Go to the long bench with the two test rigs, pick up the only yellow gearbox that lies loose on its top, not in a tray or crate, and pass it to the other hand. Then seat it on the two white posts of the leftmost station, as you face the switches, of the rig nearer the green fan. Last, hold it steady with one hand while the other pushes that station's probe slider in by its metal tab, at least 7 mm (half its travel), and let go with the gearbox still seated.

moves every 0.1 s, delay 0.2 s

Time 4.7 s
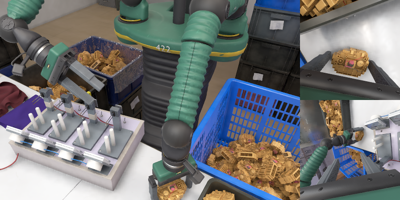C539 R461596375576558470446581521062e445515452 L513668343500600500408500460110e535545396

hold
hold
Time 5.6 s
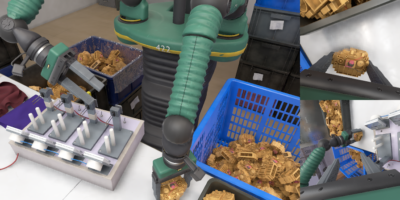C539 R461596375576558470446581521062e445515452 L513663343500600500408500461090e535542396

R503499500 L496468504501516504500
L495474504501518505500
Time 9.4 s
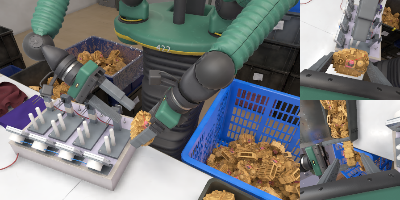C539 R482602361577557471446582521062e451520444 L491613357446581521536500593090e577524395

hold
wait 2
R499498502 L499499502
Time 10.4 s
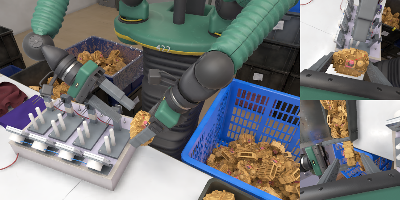C539 R482602362577557471446582521062e451520444 L491613357446581521536500593090e578524395

R508505499499500501500
R513509497e508504494
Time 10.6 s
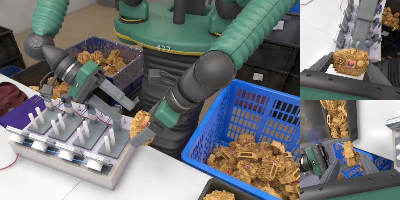C539 R482602362577557471446582521053e451520444 L491613357446581521536500593090e578524395

R516511495
R514510496500501501500
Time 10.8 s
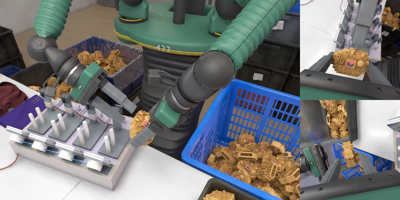C539 R484604361576558471446582520053e452520444 L491613357446581521536500593090e578524395

R510507498
R505502500
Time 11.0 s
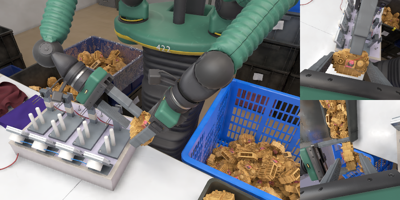C539 R488606360576558471446582520053e454521442 L491613357446581521536500593090e578524395

hold
R500498501
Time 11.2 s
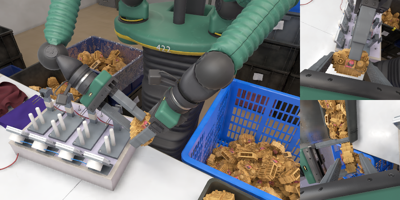C539 R490608359576558470445581521053e454522441 L491613357446581521536500593090e578524395

R500498501500500500460
R500498501500500500460
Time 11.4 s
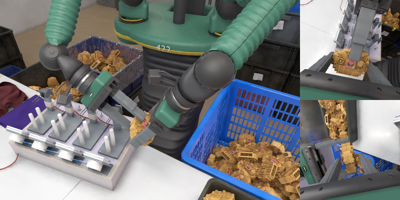C539 R490608359575558470445581521053e455522441 L491613357446581521536500593090e578524395

R500499501500500500460
R499499502500500500490
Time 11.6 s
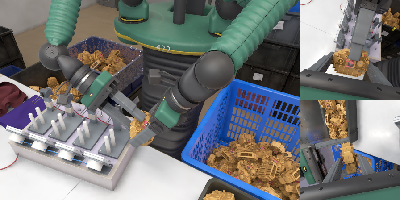C539 R490608359575558470445581521038e455522441 L491613357446581521536500593090e578524395

R499499502500500500490
R499499501499500500490
R500499501
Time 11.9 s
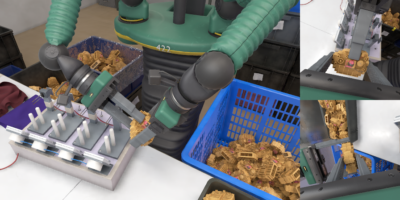C539 R490608359576558470445581521035e455522441 L491613357446581521536500593090e577524395

hold
hold
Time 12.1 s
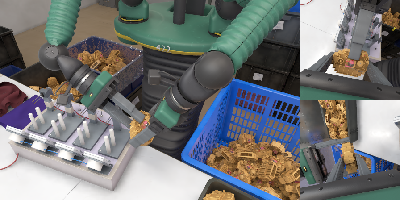C539 R490608359576558470445581521035e455522441 L491613357446582520536500593090e577524395

hold
hold
L500498502500501500515
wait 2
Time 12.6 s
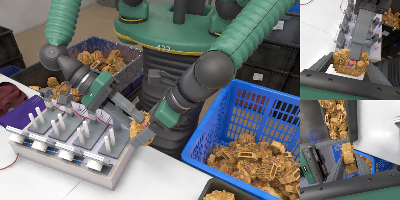C539 R490608359576558470446581520035e454522441 L491613357446582520536501593090e577524395

L500498502501500500500
hold
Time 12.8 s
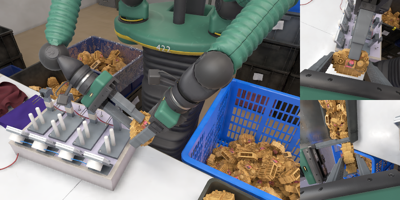C539 R490608359576558470446581521035e454522441 L491613357446582520536501593090e577524395

L500498501
L502496501
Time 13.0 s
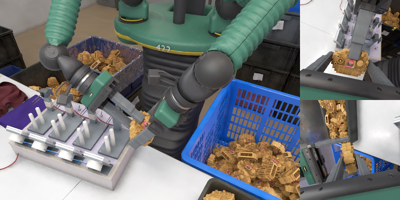C539 R490608359575558470445581520035e454522441 L491613357446582521536500593104e577524395

L504492500
L509485498
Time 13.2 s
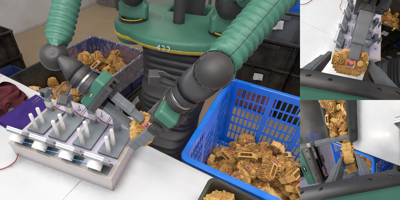C539 R490608359575558470445581520035e454522441 L491613357446582521536500593105e577524395

L513478496
R499498502499499501500 L516474495
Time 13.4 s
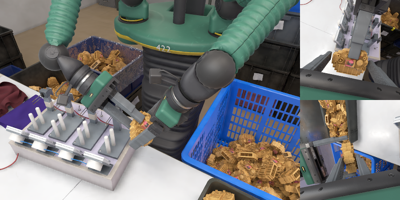C539 R490608359575558470445581520035e454522441 L492612357446582521536500593105e578524395

R499498502497497503500 L517473495
R498498502495495505500 L514476496500500500460
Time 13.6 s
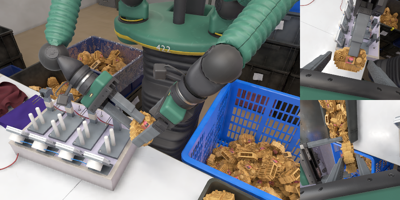C539 R490608359576558470445581520035e454522441 L495608356446582521536500593105e579522397

R497499503492492507500 L510483498500500500460
R496499504490490508500 L506490499500500500460
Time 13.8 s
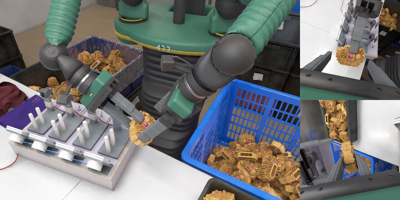C539 R489608359575559470443581518035e455522441 L498602355446582521536500593105e581520398

R495499504489489509500 L502495500500500500460
R495499504489489510500 L500498501500500500460
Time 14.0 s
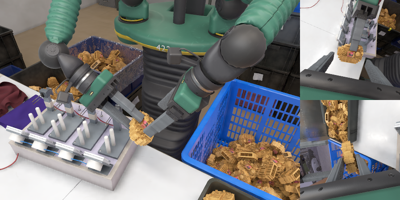C539 R489608359573561471439578510035e455521441 L501599354446582521536500593084e582518399

R495499503490488510500 L499499502500501500460
R495498504490488510500 L499500506500500500460
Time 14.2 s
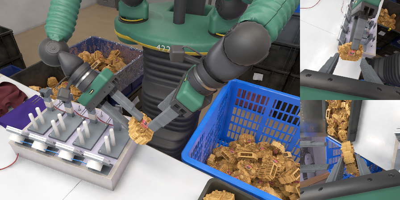C539 R488608360572564472433574499035e455520442 L501598353446582521536500593055e583518400

R495499504490488510500 L498503512499499501500
R495499504490487510500 L497507522499499502500
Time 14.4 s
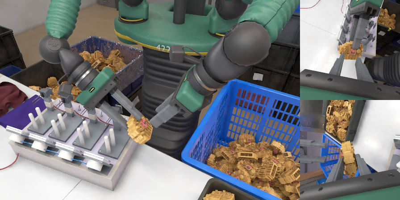C539 R487608360569567473428569487035e456519442 L501598353446582521536500593026e583518400

R495498504490487510500 L496511533499498504500
R495498504490487510500 L495514540498498504500
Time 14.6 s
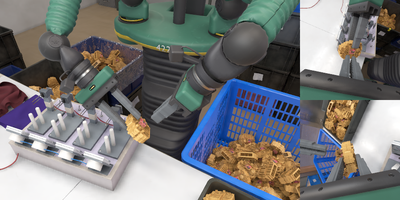C539 R486609361566570474425562476035e457518443 L501599355445581520536501593000e584517400

R496499504490486509500 L495515543498498504500
R495499504491486509500 L495517544498498504500
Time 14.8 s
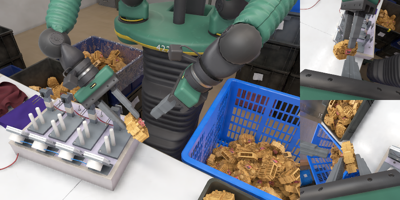C539 R485609361563573475424554464035e457517443 L500602362443580519535502594000e587515403

R494499504491486509500 L494517543499497505500
R495499504492486509500 L492516542499498505500
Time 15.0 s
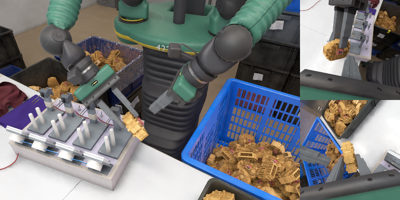C539 R484609362561576476425545453035e458516444 L499605371441579517533505594000e590513406

R495499503492486509500 L490516540499498504500
R495499503492486509500 L488516536499498503500
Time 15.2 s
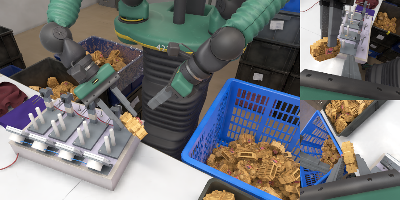C539 R483609362558578477427537442035e458516444 L498609380438577515531507595000e593512407

R495498504492485509500 L485516533499498503500
R495498504493485509500 L483516529499499503500
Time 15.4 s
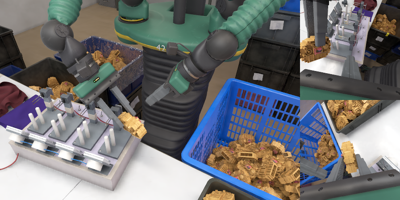C539 R482609363555581479432529433035e459515445 L496613388435575513529509595000e595513407

R495499504493485509500 L481515525499499502500
R495499504493485509500 L478514520
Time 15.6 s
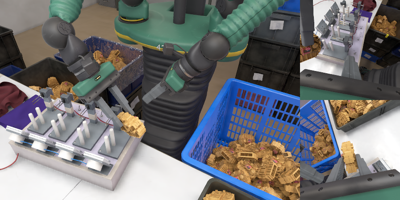C539 R481609363552583480438520424035e459514445 L493617395433573511527510596000e594515405

R495499504494484508500e506499499 L476513514
R494498503494484508500 L476512510500500500500
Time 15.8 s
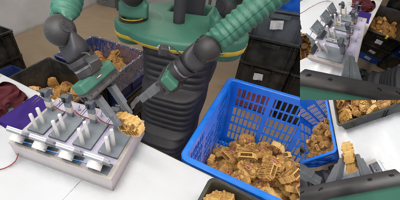C539 R480609364548586481446512417035e460514445 L489621400432572511527511596000e592518402

R495499503494484508500 L475511508
R495499504494484508500 L478510506
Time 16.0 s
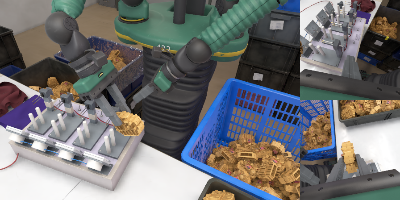C539 R479609365545588482456505410035e461513445 L484624403432572510526511596000e586520399

R495498505495484508500 L481508505
R495498504495484508500 L488504504
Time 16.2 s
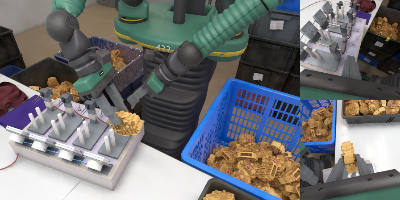C539 R478609365542589484467498406035e462513445 L479627405431572511526511596000e581522396

R495498504496483508500 L495501502
R496498504496483507500
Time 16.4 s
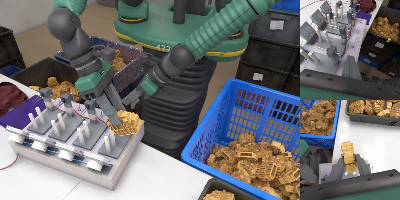C539 R477609366538591485479493403035e462512446 L474629406431572511526511596000e576524395

R496499504496484507500
R496499503496484507500
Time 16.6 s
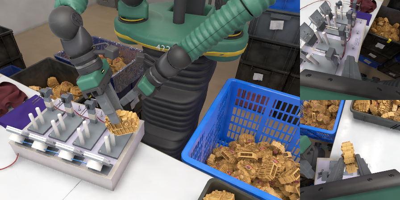C539 R475609366534593486491489401035e463512446 L473629406431572511526511596000e575524395

R496498503497484507500
R495498504497484507500
